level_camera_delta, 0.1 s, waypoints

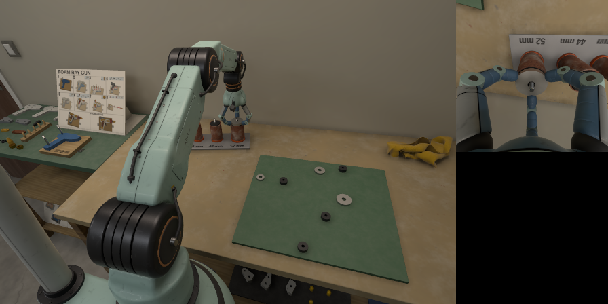R -15 567 911, 0 100 0, -82 0 57, 47, tips 0 -32 135, 27 15 134, -27 15 135. Base. Camera 664, -6 62 78, 100 9 0

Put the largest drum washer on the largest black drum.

R500499500501500500503t500497503i501501504m498501503 B500500500
